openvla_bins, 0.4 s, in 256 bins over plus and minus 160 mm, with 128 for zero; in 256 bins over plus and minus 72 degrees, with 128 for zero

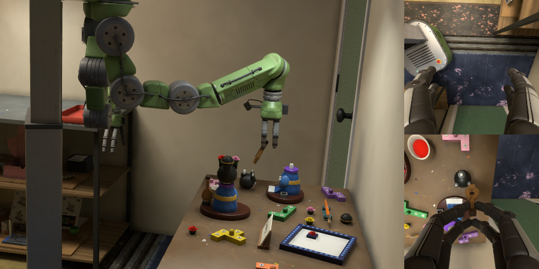R 221 30 1750, -3 96 29, 12 -29 95, 5, tips 18 -8 147, 18 12 147, -18 6 146, -18 -6 146. L -383 52 2304, -6 97 23, 16 -22 96, 126, tips 18 74 147, 18 -74 147, -18 -74 147, -18 74 147. Base. Camera 1385, 6 -97 -23

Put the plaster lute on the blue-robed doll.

156 144 63 142 132 126 0 128 128 128 128 128 128 128 128 128 128 128 128 128 128 128 128 128 128 255 128 128 128 128 128 128 128 128 128 128 128 128 128 128 128
